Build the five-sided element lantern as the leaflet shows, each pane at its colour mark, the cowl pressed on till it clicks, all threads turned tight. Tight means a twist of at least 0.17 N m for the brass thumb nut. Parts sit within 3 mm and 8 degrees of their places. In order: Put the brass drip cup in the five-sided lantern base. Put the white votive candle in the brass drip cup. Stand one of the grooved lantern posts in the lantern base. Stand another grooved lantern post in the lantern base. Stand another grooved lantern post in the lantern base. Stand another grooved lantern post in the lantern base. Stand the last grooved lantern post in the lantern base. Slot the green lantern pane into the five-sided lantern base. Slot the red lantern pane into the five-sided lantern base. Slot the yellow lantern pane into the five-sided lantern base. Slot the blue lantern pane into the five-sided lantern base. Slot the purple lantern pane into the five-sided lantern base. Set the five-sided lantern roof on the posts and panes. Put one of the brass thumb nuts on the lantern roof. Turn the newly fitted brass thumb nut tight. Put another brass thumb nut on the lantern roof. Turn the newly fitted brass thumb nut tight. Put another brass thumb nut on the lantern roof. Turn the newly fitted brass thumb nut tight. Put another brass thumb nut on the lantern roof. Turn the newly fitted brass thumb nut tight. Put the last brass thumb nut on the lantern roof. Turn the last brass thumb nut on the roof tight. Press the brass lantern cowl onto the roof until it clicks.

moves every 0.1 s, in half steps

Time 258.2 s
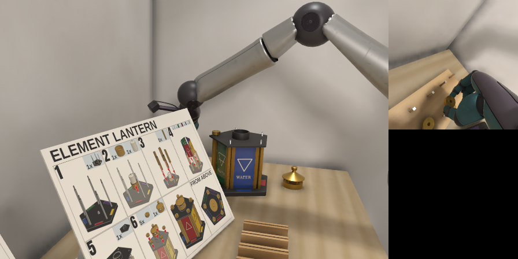C515 R492594518500600500487500599008t518531624i516564625m506545563r490541557l478541551e569495462

R569362448500492500500r500502499
R590380431500490500500t501522492i503479492
R608400418500490498500
R617420411498492498500t501524491i504476491e609398438
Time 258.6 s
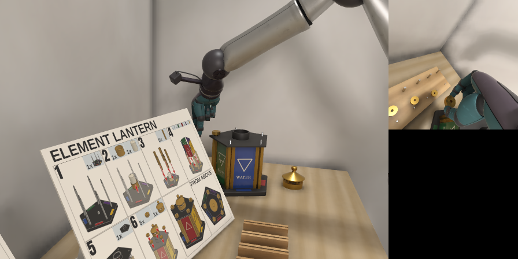C515 R508570506500600501481499598008t517531624i517564625m506545563r490543556l478542551e584473454

R620438410498492498500t501525490i503475489e611412439
R608460420498492498500t502526490i503474489e596434446
R585484437e569456458
R555500458498496500500
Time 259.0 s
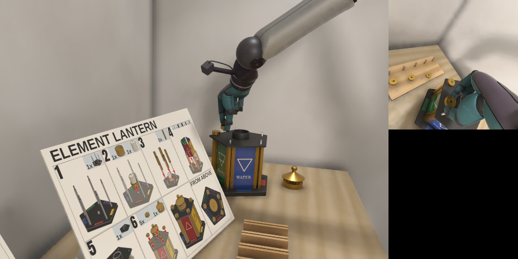C515 R525564493500600501477499597008t516531624i515564625m506545563r490543556l478542551e602460444

R530506478
Rt502525490i504476490
hold
hold
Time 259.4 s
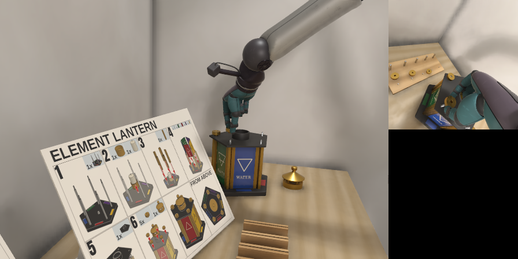C515 R528564491500600500476500597008t516531624i515564625m506545563r490543556l478542551e604459443

R502498500
hold
R502502500
R502506500
R502510500
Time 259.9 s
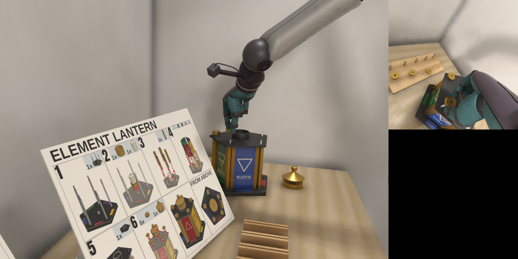C515 R528565491500600500476500597008t516531624i515564625m506545563r490543556l478542551e604459443

R504510499
R504512499t501525491i505475490
R504512499
R502510500
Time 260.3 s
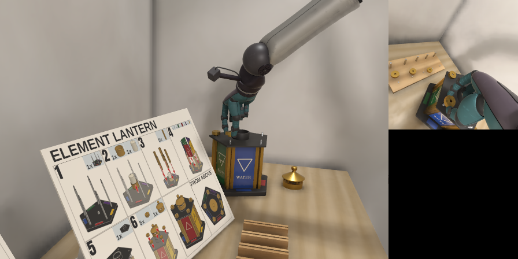C515 R528567491500600500476500597006t511533623i525563625m506545563r490543556l478542551e603459443

R502510500t506529488i497470486
R502510500t511532485i497466482
R502512498t514532485i499465481
R502512500t515531486i503467484
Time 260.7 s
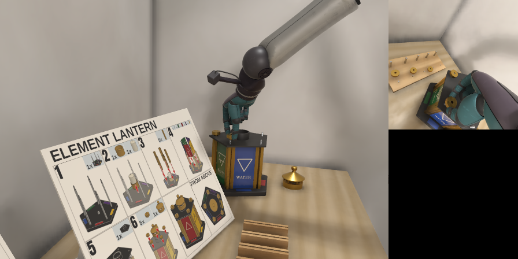C515 R528569491500600500476500597007t511532624i517563625m506545563r490543556l478542551e601460443

R502512500t512529487i504472487
R504512501t504526490i504476491
R502498500t498522492i504479492
Rt496520493i504480493
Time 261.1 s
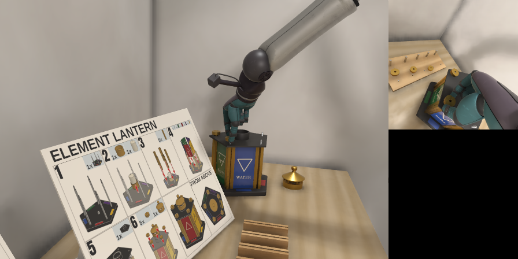C515 R528571491500600500476500597008t520531624i515564625m506545563r490543556l478542551e600460444

R500492500i504479492
hold
hold
hold
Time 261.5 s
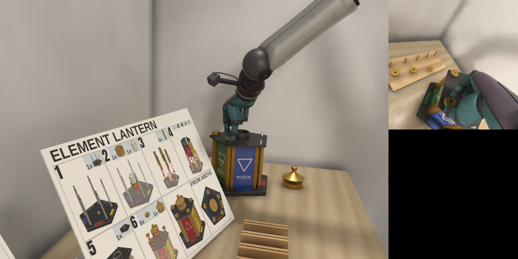C515 R528570491500600500476500597008t516531624i516564625m506545563r490543556l478542551e601460444

R502496498t502522492i503478491
R502488498
R502478498t502524491i503476490
R502470500t502525490i503475490
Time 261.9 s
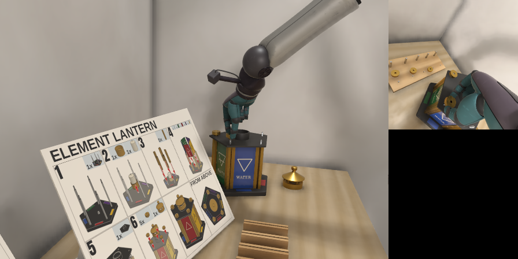C515 R528568491500600500476500597008t516531624i515564625m506545563r490543556l478542551e602460443

R502468500t502526489i505474489
R502476500t502526490
hold
hold
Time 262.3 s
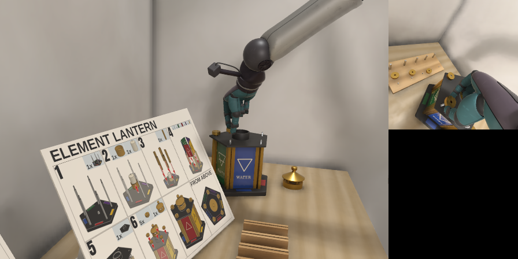C515 R528565491500600500476500597008t516531624i515564625m506545563r490543556l478542551e604459442

hold
hold
R502502500
R504506501
R504510501
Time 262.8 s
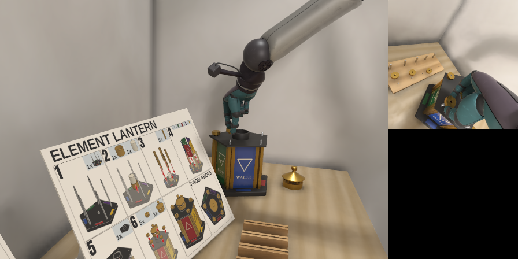C515 R528565491500600500476500597008t516531624i515564625m506545563r490543556l478542551e604459442

R504510501t501525491i504475490
R502510500
R502510500
R502510500
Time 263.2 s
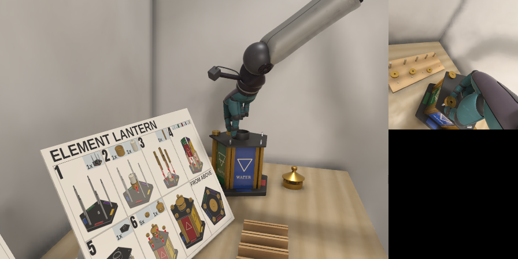C515 R528567491500600500476500597008t516531624i515564625m506545563r490543556l478542551e603459443

R502512500
R502512500
R502512500
R502512500
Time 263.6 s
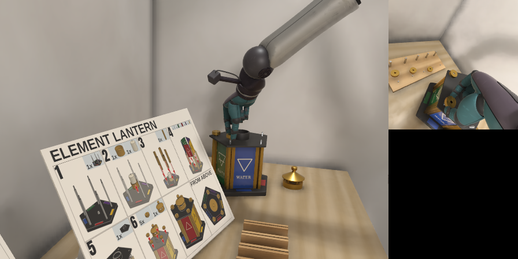C515 R528569491500600500476500597008t515531624i515564625m506545563r490543556l478542551e601460443

R502512500t501524491i504476491
R502512500
R502512500
hold
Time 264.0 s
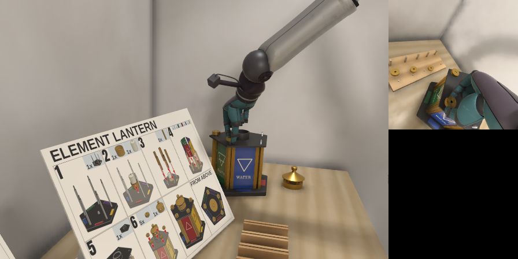C515 R528571491500600500476500597008t514531624i515564625m506545563r490543556l478542551e600461443

hold
Rt503523492i504477491
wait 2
Rt500504499i501496499m500500501r500500501l500500501
Rt500496500i500504500m500500502r500499502l500499502
Rt498496500i502504500m500500503r500499502
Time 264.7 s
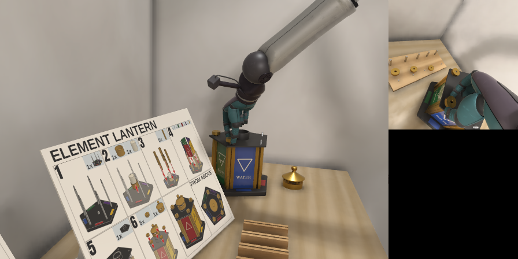C515 R528572491500600500476500597012t515529624i515566625m506545564r490542557l478541552e600461444

Rt493498500i506502500m500500503r500499502l501499502
R502500500t488502500i511498500r500500502
Rt486506500i512494500m500500502
Rt491508500i508493500r500500501l500500501
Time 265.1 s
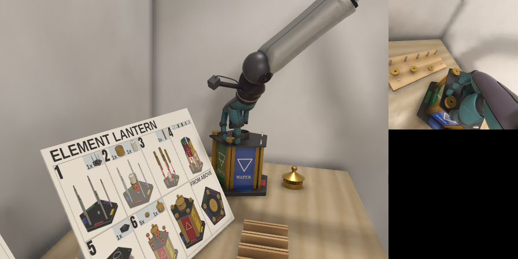C515 R528572491500600500476500597008t500531625i528564625m506545567r490542559l479540554e600461444

Rt499509499i502492499r500500501l500500501
Rt506510499i496491498m500500501r500500501l500500501
Rt508510499i494490497r500500501
Rt509505500i495492498l500500501
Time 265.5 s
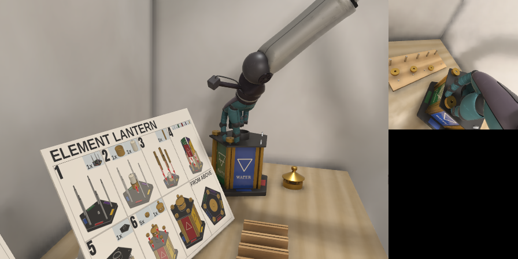C515 R528572491500600500476500597000t501538624i528560625m506545568r490542561l478540555e600461444

Ri496492498m500500501r500500501
Rt509504499i495492497
Rt509505499i494492497
Rt510505498i494492497
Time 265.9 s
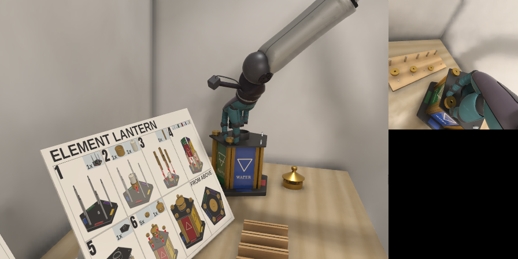C515 R528572491500600500476500597004t504534624i523562626m506544569r490542561l478540555e600461444

Rt511506498i495492497
Rt511508497i495491496
Rt510509497i496491496
Rt509510497i497490497
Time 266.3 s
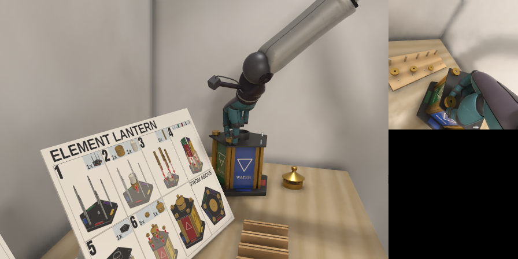C515 R528572491500600500476500597008t511531624i517564625m506545569r490542561l478540555e600461444

Rt504499500i498500500
Rt502496500i499503500
Ri501503500
Rt496498500i504502500
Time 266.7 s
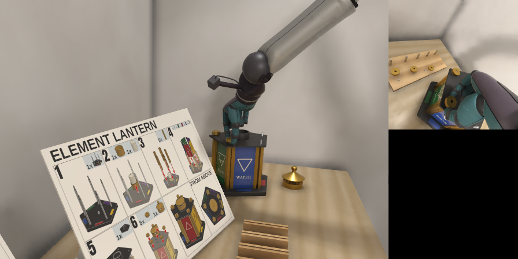C515 R528572491500600500476500597014t514527624i516568625m506545569r490542561l478540555e600461444

Rt490501500i509499500
Rt486505500i512495500
Rt488507500i511493500
Rt496508499i505493499
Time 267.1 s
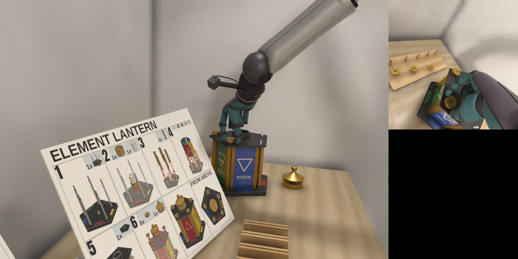C515 R528572491500600500476500597006t498532625i530562626m506545569r490542561l478540555e600461444

Rt504510499i498491498
Rt508510499i494490498
Rt509506500
Ri495492498
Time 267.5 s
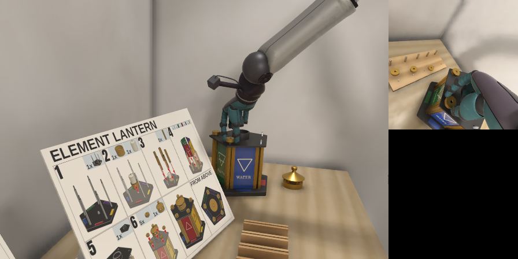C515 R528572491500600500476500597001t502537624i527560626m506545569r490542561l478540555e600461444

Rt509505499i495493497
Rt510505499
Rt510506498i494492496
Rt510506498i494492497
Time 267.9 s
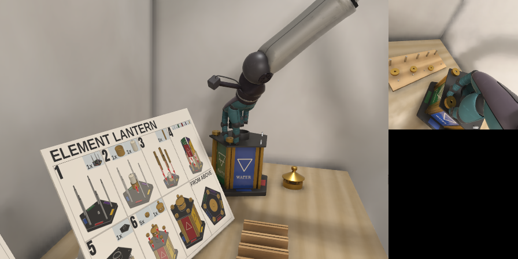C515 R528572491500600500476500597005t506533624i522563626m506545569r490542561l478540555e600461444

Rt511507498i495491497
Rt510508497i496491497
Rt509510497i497490497
Rt504500499i497500499
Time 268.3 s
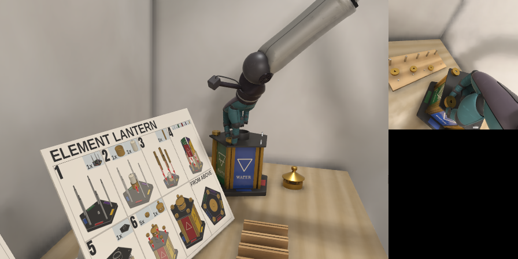C515 R528572491500600500476500597009t512531624i516564626m506545569r490542561l478540555e600461444

Rt503498500i499502500
Rt501496500i499504500
Rt499497500i502502500
Rt492500500i507500500
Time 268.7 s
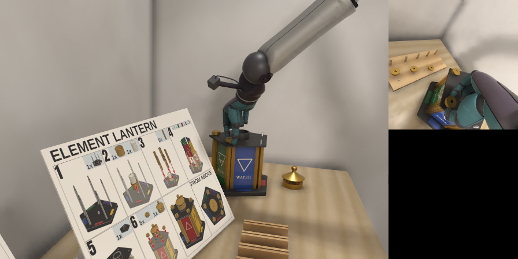C515 R528572491500600500476500597014t513527624i517568626m506545569r490542561l478540555e600461444

Rt487504500i512496500
Rt487507500i512493500
Rt493508499i507493499
Rt501509499i501492498
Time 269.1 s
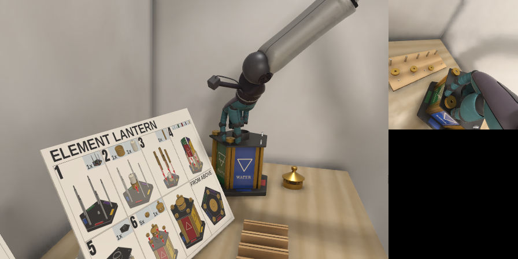C515 R528572491500600500476500597003t499534624i530561625m506545569r490542561l478540555e600461444

Rt507510499i496491498
Rt508509499i494490497
Rt509505500i495492498
Ri495493498
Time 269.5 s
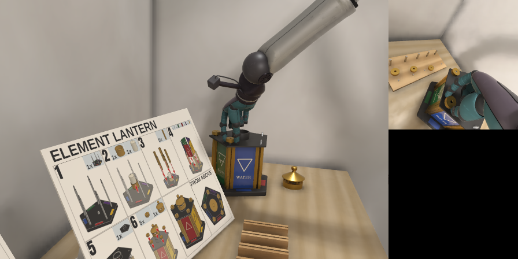C515 R528572491500600500476500597000t502537624i528560625m506545569r490542561l478540555e600461444

Rt510505499i495493497
Rt510505499i494493497
Rt510506498i494492497
Rt510507498i494492497
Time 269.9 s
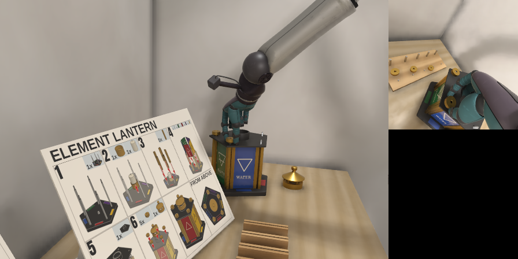C515 R528572491500600500476500597006t506533624i521563626m506545569r490542561l478540555e600461444

Rt511508498i495491497
Rt510509497i496490497
Ri498490497
Rt503499499i498501499
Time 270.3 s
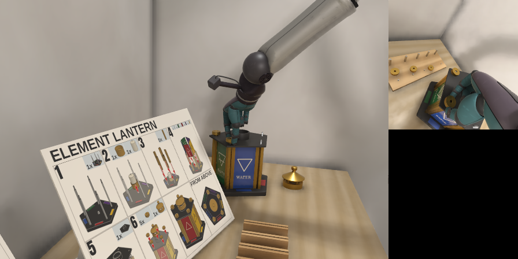C515 R528572491500600500476500597009t513530624i515565625m506545569r490542561l478540555e600461444

Rt502496500i500504500
Rt500496500i501504500
Rt495498500i505501500
Rt489502500i510498500
